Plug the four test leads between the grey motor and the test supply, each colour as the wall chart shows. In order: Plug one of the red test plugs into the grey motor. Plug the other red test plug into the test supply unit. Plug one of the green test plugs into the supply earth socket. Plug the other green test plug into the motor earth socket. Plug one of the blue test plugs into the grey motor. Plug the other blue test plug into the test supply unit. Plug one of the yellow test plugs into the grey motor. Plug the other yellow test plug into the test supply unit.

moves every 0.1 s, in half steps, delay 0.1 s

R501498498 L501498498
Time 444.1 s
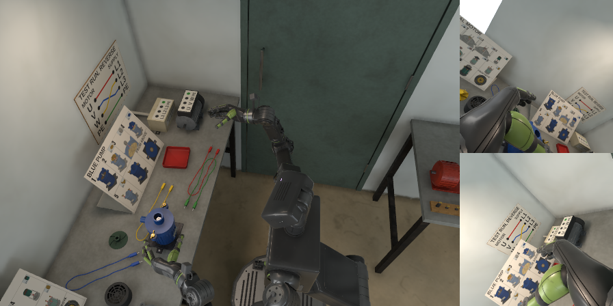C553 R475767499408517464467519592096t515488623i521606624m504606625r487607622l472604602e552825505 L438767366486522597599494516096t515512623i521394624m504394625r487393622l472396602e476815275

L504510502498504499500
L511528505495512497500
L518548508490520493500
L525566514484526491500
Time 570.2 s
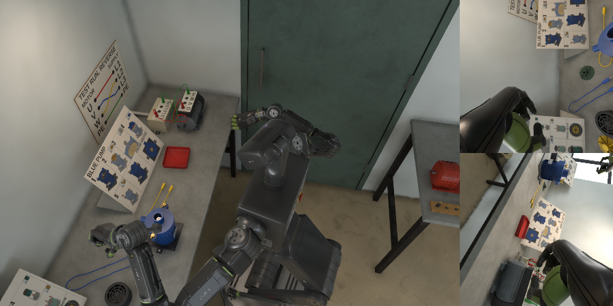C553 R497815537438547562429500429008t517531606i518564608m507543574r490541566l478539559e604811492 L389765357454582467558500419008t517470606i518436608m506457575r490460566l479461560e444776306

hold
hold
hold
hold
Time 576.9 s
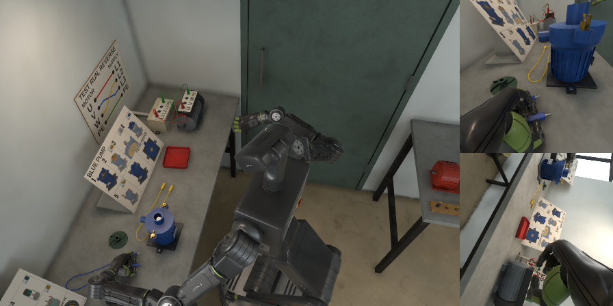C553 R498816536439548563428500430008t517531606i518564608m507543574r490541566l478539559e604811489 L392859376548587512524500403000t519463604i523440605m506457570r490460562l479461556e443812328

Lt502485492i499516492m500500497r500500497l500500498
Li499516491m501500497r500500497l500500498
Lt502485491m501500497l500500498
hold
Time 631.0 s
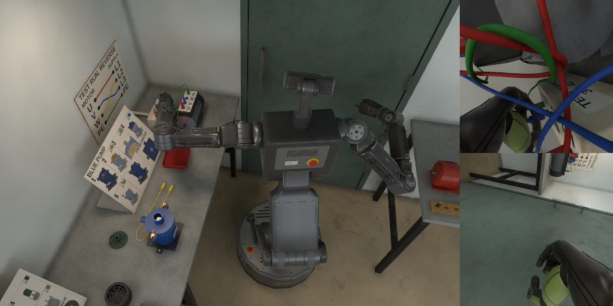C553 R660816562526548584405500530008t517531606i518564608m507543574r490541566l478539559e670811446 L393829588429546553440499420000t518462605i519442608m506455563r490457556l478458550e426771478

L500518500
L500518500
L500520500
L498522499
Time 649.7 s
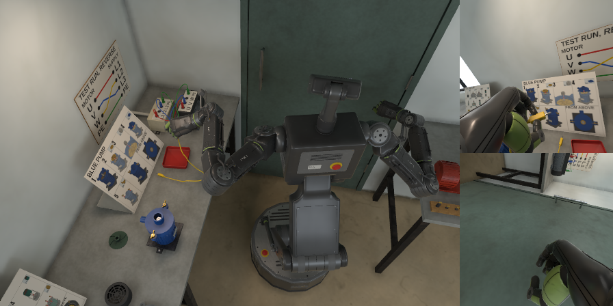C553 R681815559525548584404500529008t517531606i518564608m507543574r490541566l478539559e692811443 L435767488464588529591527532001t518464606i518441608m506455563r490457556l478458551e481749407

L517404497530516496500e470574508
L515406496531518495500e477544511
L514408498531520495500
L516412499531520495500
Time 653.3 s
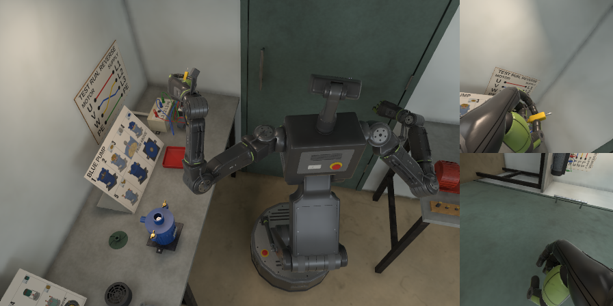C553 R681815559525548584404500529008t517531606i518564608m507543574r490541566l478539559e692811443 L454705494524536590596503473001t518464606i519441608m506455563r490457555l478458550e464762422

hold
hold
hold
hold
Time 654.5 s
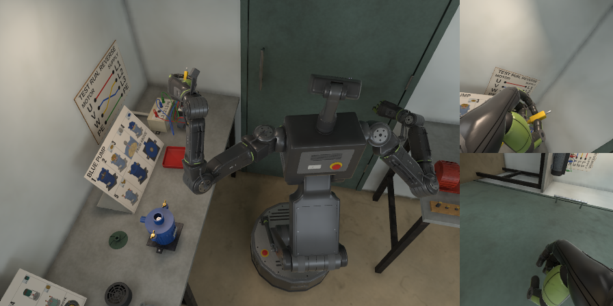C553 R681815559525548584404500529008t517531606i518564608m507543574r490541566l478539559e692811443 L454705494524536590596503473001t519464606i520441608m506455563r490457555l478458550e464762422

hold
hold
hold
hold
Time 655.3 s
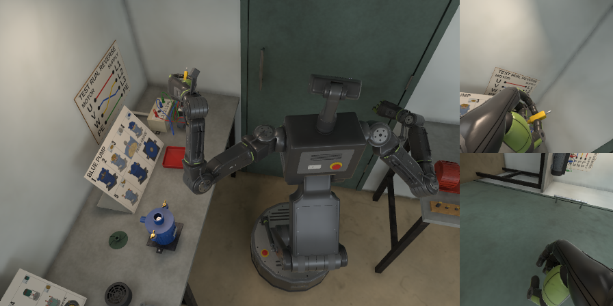C553 R681815559525548584404500529008t517531606i518564608m507543574r490541566l478539559e692811443 L454705494524536590596503473001t519464606i520441608m506455563r490457555l478458550e464762422

hold
hold
hold
hold
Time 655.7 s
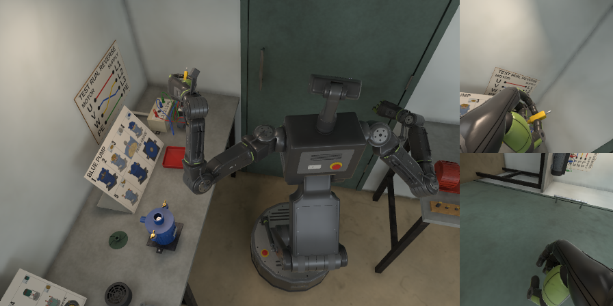C553 R681815559525548584404500529008t517531606i518564608m507543574r490541566l478539559e692811443 L454705494524536590596503473001t519464606i520441608m506455563r490457555l478458550e464762422

hold
hold
hold
hold
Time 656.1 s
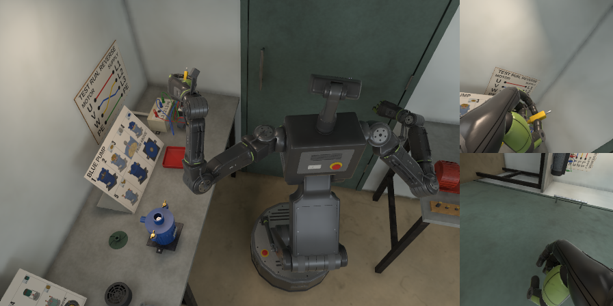C553 R681815559525548584404500529008t517531606i518564608m507543574r490541566l478539559e692811443 L454705494524536590596503473001t519464606i520441608m506455563r490457555l478458550e464762422

hold
hold
hold
hold
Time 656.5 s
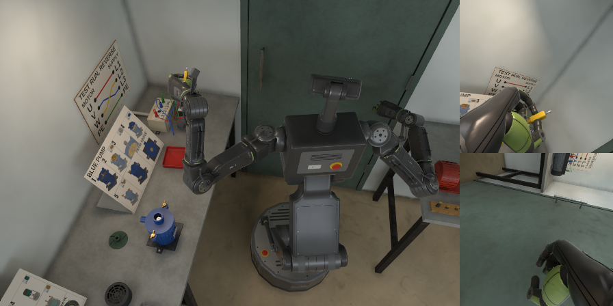C553 R681815559525548584404500529008t517531606i518564608m507543574r490541566l478539559e692811443 L454705494524536590596503473001t519464606i520441608m506455563r490457555l478458550e464762422

hold
hold
hold
hold
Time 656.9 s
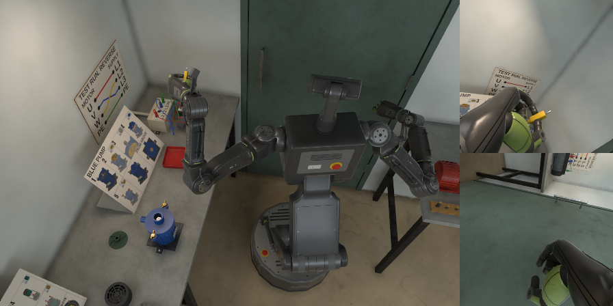C553 R681815559525548584404500529008t517531606i518564608m507543574r490541566l478539559e692811443 L454705494524536590596503473001t519464606i520441608m506455563r490457555l478458550e464762422

hold
hold
hold
hold
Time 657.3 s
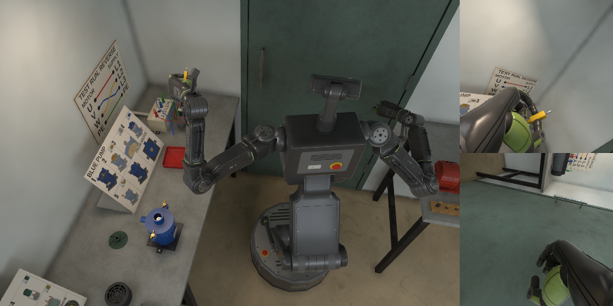C553 R681815559525548584404500529008t517531606i518564608m507543574r490541566l478539559e692811443 L454705494524536590596503473001t519464606i520441608m506455563r490457555l478458550e464762422

hold
hold
hold
hold
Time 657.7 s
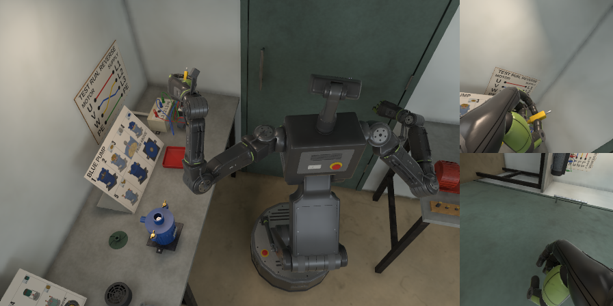C553 R681815559525548584404500529008t517531606i518564608m507543574r490541566l478539559e692811443 L454705494524536590596503473001t519464606i520441608m506455563r490457555l478458550e464762422

hold
hold
hold
hold
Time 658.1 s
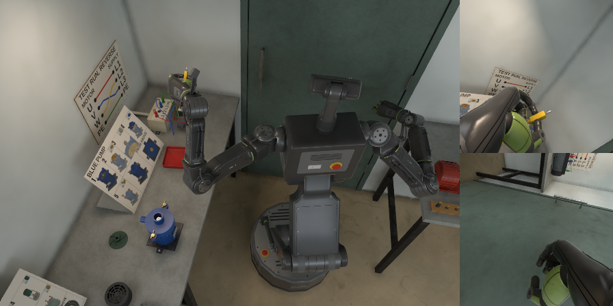C553 R681815559525548584404500529008t517531606i518564608m507543574r490541566l478539559e692811443 L454705494524536590596503473001t519464606i520441608m506455563r490457555l478458550e464762422

hold
hold
Lt500490495i500509496
hold
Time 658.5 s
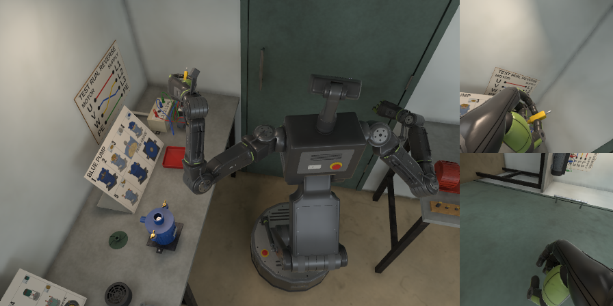C553 R681815559525548584404500529008t517531606i518564608m507543574r490541566l478539559e692811443 L454705494524536590596503473001t519464606i519441608m506455563r490457555l478458550e464762422

hold
hold
hold
hold
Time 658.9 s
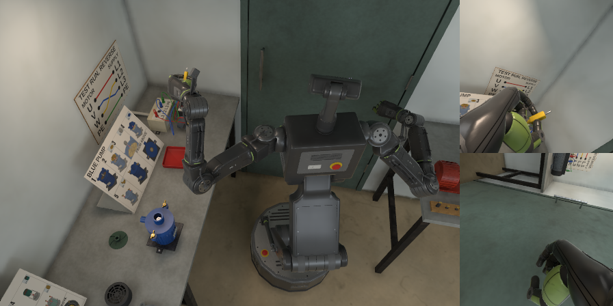C553 R681815559525548584404500529008t517531606i518564608m507543574r490541566l478539559e692811443 L454705494524536590596503473001t518464606i518441608m506455563r490457555l478458550e464762422

hold
hold
hold
hold
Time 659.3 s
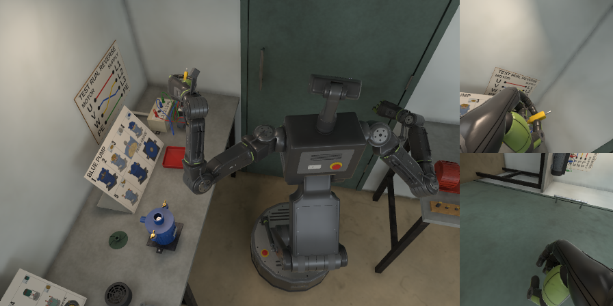C553 R681815559525548584404500529008t517531606i518564608m507543574r490541566l478539559e692811443 L454705494524536590596503473001t518464606i518441608m506455563r490457555l478458550e464762422

hold
hold
hold
hold
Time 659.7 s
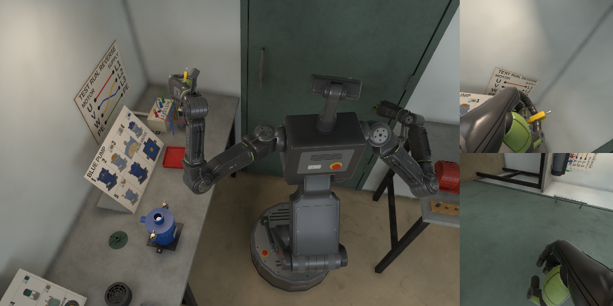C553 R681815559525548584404500529008t517531606i518564608m507543574r490541566l478539559e692811443 L454705494524536590596503473001t518464606i518441608m506455563r490457555l478458550e464762422

hold
hold
hold
hold
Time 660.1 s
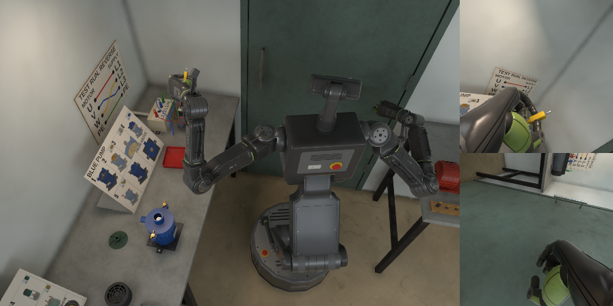C553 R681815559525548584404500529008t517531606i518564608m507543574r490541566l478539559e692811443 L454705494524536590596503473001t518464606i518441608m506455563r490457555l478458550e464762422

hold
hold
hold
hold
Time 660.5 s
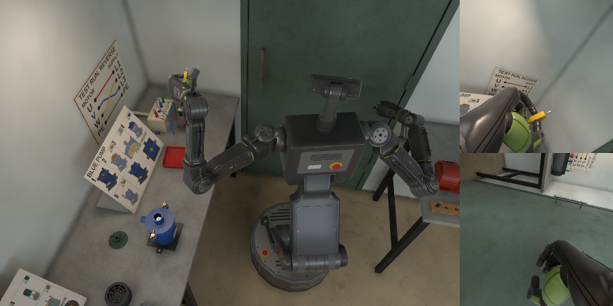C553 R681815559525548584404500529008t517531606i518564608m507543574r490541566l478539559e692811443 L454705494524536590596503473001t518464606i518441608m506455563r490457555l478458550e464762422

L506508525497502507500
L513518548495504515500
L518530570494508523500
L521542583491510529500
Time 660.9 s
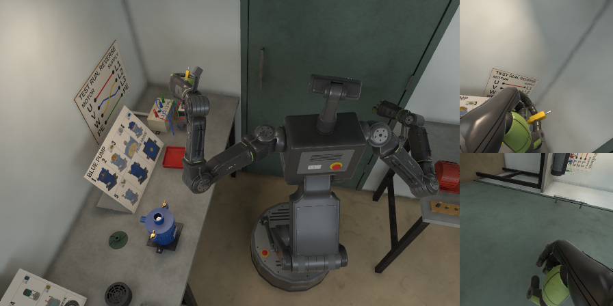C553 R681815558525548584404500529008t517531606i518564608m507543574r490541566l478539559e692811443 L456708501523540589595510471001t518464606i518441608m506455563r490457555l478458550e461763425

L518556581490510531500
L513570568488512532500
L505582551486514531500t501488493i502511493
L496588538487512529500t502486492i503513492
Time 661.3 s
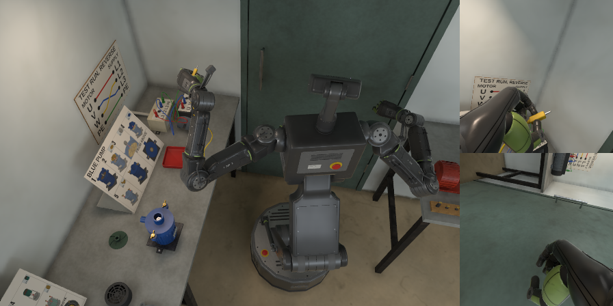C553 R681816559525548584404500529008t517531606i518564608m507543574r490541566l478539559e692811443 L459723517520553582587529460001t518464606i518441608m506455563r490457555l478458550e460771427

L488592530488510530500t502485491i503515491
L481594527490508531500t502483489i504516489
L474594528493506530500t502481488i502518488
L469590530495502531500t502480487i503519487
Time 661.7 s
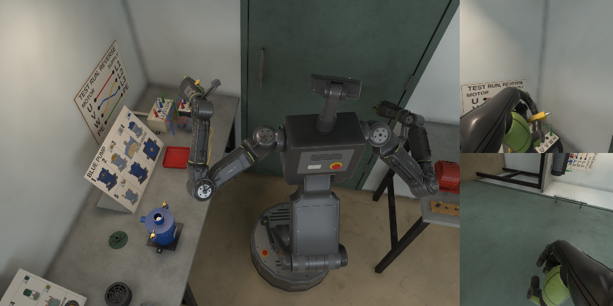C553 R681815559525548584404500529008t517531606i518564608m507543574r490541566l478539559e692811443 L456744523512563577575544451001t519464606i518441608m506455563r490457555l478458550e467781420

L463586532496500533500
L459584536497498536500i504519487e521532488
L457580540495494535500e508530502
L458574544493492534500e497524512
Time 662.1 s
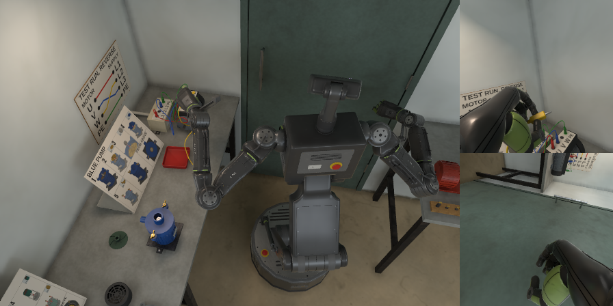C553 R681816559525548584404500529008t517531606i518564608m507543574r490541566l478539559e692812443 L447764530496566575562561450001t519464606i519441608m506455563r490457555l478458550e471788418

L459564550489490533500e484520526
L463558551485488533500e474514537
L469548552480488528500e466506546
L474540552476486524500
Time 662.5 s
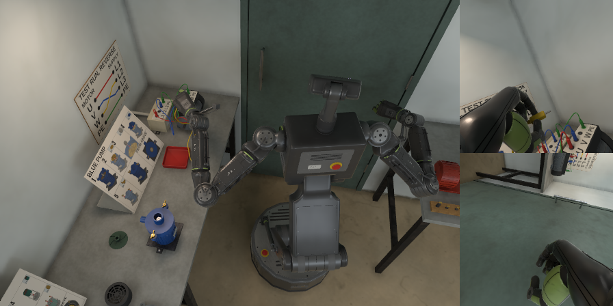C553 R681815559525548584404500529008t517531606i518564608m507543574r490541566l478539559e692811443 L438778540474569567549570447001t519464606i518441608m506455563r490457555l478458550e466791426

L479530550475484521500
L484524548474484519500
L489520548471484515500t502482488i504517488
L493518548469484514500t501486491i503514491m500500499l500499500
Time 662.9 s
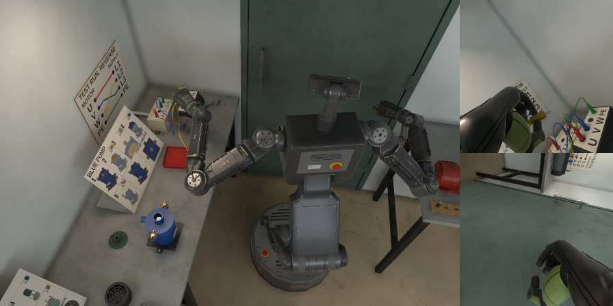C553 R681815559525548584404500529008t517531606i518564608m507543574r490541566l478539559e692811443 L433785550456575549544566439001t519464606i518441608m506455563r490457555l478458550e455784440

L497514545468484512500t500490494i502510494r500499499
L497512545468484512500t500488493i502512493
L498512543468484512500i502511493
L500510544468484512500t500490494i502510494r500500501
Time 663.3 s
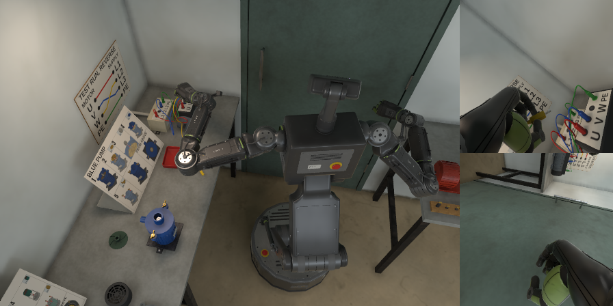C553 R681815559525548584404500529008t517531606i518564608m507543574r490541566l478539559e692811443 L431789559444579524546554430001t519464606i518441608m506455562r490456555l478457550e448772458

L500508542469484510500t501488493i503512493m500500501
L500508542469484510500t500491495i502509495
L503508541468486512500
L503508541468486512500t500490494i499510494
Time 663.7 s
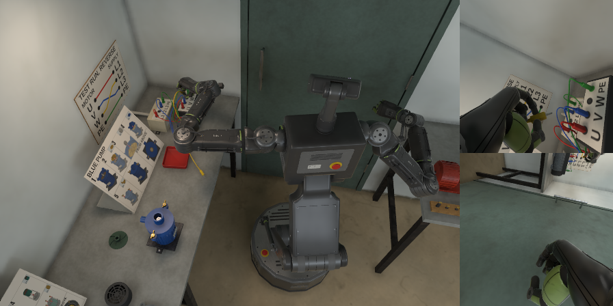C553 R681816559525548584404500529008t517531606i518564608m507543574r490541566l478539559e692811443 L430791567436577498551541424001t518464606i520442608m506455563r490456556l478457550e447762479

L501506540468484512500t501491495i501509495l500501500e520458591
L502506538467486509500
L502504538469486510500t501489494i502510494
L502508538468486512500t502487493i502512493
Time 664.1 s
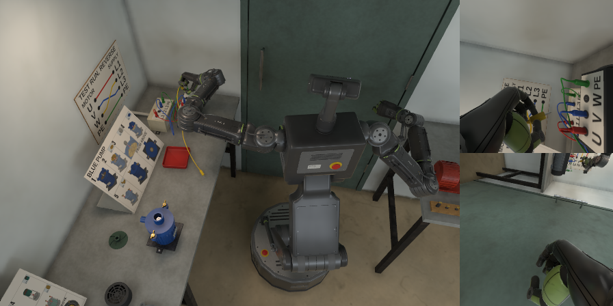C553 R681816559525548584404500529008t517531606i518564608m507543574r490541566l478539559e692812443 L430792574432568472557526422001t518464606i519442608m506455563r490456556l478458550e453755499

L503508537468488512500t502485491i502514491
L504508535468488512500t501490494i501510494m500500499
L501506531473490512500t500491495i499509494
L501504527478492510500t501491495
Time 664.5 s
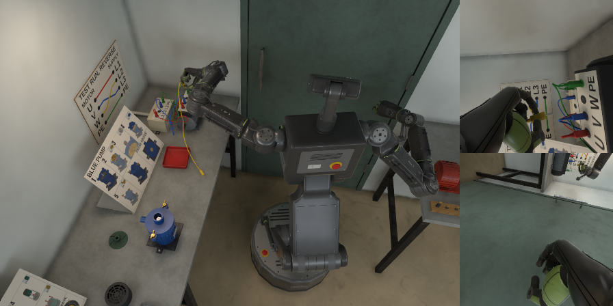C553 R681816559525548584404500529008t517531606i518564608m507543574r490541566l478539559e692812443 L431793581430552451563513424001t518464606i519441608m506455562r490456556l478458550e462753516

L501502518482494505500i502509495
L501502512488496503500
L500500504494498504500
L500498500
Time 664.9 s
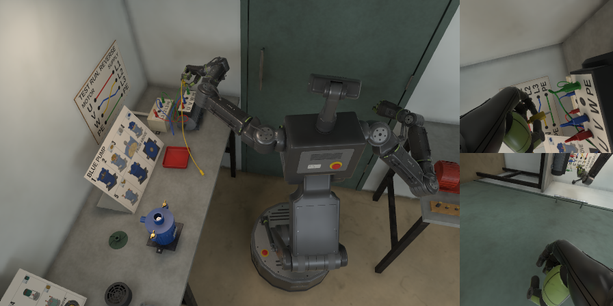C553 R681816559525548584404500529008t517531606i518564608m507543574r490541566l478539559e692812443 L431794585430542442566506425001t518464606i519441608m506455562r490456556l478458550e468754523

hold
hold
hold
hold
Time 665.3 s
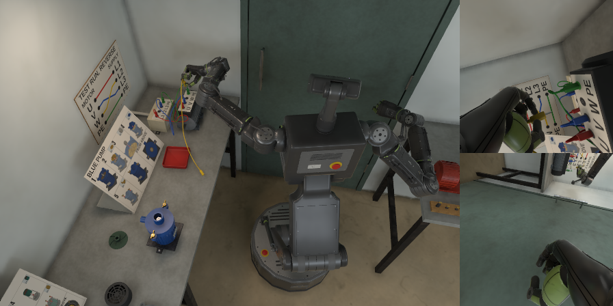C553 R681816559525548584404500529008t517531606i518564608m507543574r490541566l478539559e692812443 L431794585430542442566507425001t518464606i519441608m506455562r490456556l478458550e468754522

L499496497
L500496496
L500498496
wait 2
L500510500498500504500
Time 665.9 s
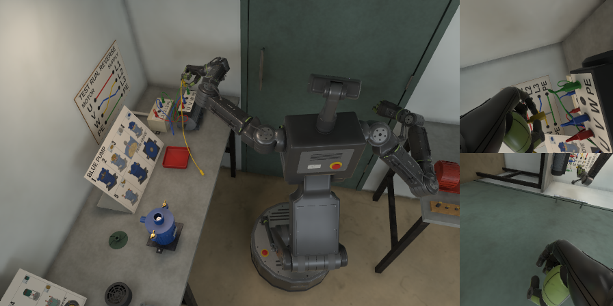C553 R681816559525548584404500529008t517531606i518564608m507543574r490541566l478539559e692812443 L431794585430542442566507425001t518464606i519441608m506455562r490456556l478458550e467754522

L498524499495500506500
L497536501494502508500
L499542502493502510500
L500542500494502508500e513518519
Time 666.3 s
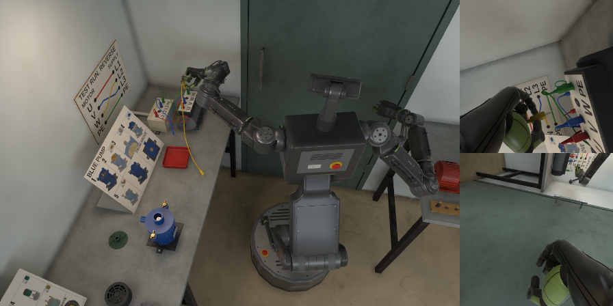C553 R681816559525548584404500529008t517531606i518564608m507543574r490541566l478539559e692812443 L430800585428536441565507425001t518464606i519441608m506455562r490456556l478458550e469759525

L501536498496500505500
L501524498499500502500
L503516499t501490495i501510494m500500501
L501508498t501488494i502512493
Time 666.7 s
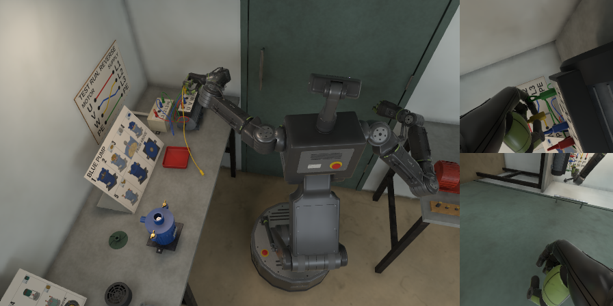C553 R681816559525548584404500529008t517531606i518564608m507543574r490541566l478539559e692811443 L430807585426532440565508424001t518464606i519441608m506455562r490456556l478458550e471761527

Lt501486492i502514491
Lt501484491i501516490
Lt502482489i500517488
Lt503481488i502519487
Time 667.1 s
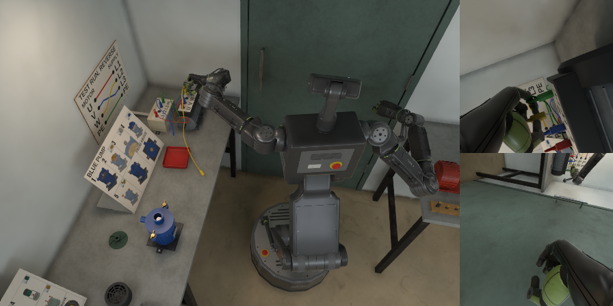C553 R681816559525548584404500529008t517531606i518564608m507543574r490541566l478539559e692811443 L430807585426532440565508424000t517463606i520441608m506455563r490456556l478458550e471761527

hold
Lt503482489i504518488
L501498498t502486492i503515491m500500499r500500499l501499500
Lt502491495i502511494
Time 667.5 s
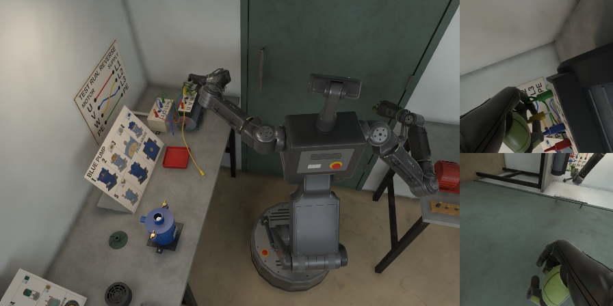C553 R681816559525548584404500529008t517531606i518564608m507543574r490541566l478539559e692811443 L430808585426532440565508424001t517464606i518441609m506455563r490456556l478458550e471761527

hold
Lt502488494i502512493
Lt502490495i502510494
Lm500500501l500501501
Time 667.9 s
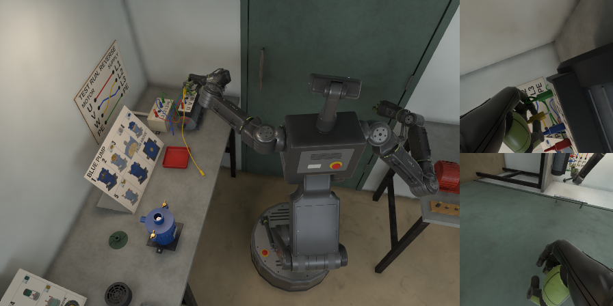C553 R681816559525548584404500529008t517531606i518564608m507543574r490541566l478539559e692811443 L430808585426532440565508424001t517464606i519441609m506455562r490456555l478457550e471761527

L499498497504498506500r499500500
L501500498506496511500
L502504496507496514500
L502506496507496514500
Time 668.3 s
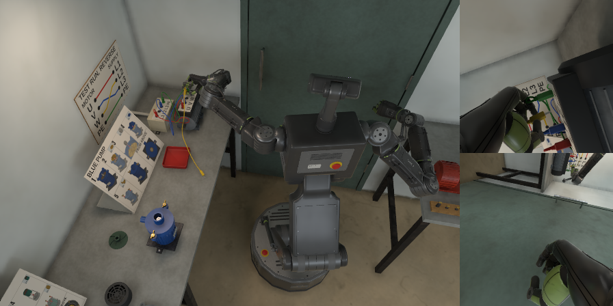C553 R681816559525548584404500529008t517531606i518564608m507543574r490541566l478539559e692811443 L431808585426530440566514426001t518464606i518441608m506455563r489456555l478458551e472763528

hold
L499500497501500503500t501488494i502512493
Lt502486492i503514491
Lt502484491i503516490
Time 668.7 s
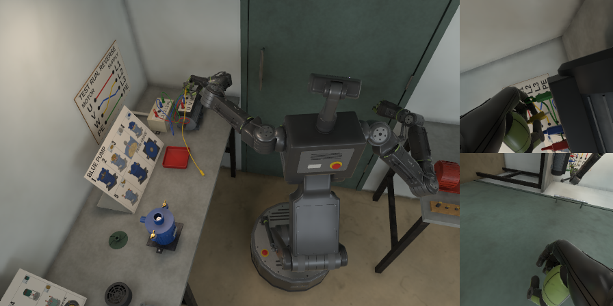C553 R681816559525548584404500529008t517531606i518564608m507543574r490541566l478539559e692811443 L431808585425527440566519427001t517464606i518441608m506455563r489456555l478458551e472764529

L501500498498500499500t503481488i504518488
L498498499493502492500t503480487i504520486
L497498501486506487500
L498500499486506487500
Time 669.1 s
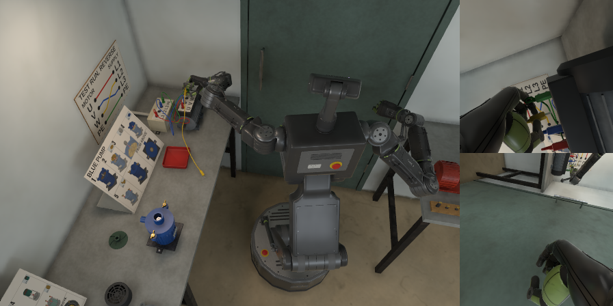C553 R681816559525548584404500529008t517531606i518564608m507543574r490541566l478539559e692811443 L430808585425528440565514426001t517464606i518441608m506455563r489456555l478458551e472763528

L499502497490504489500t502483490i503517489
Li504517489
Lt503482489i504519488
Lt503480487i503520486
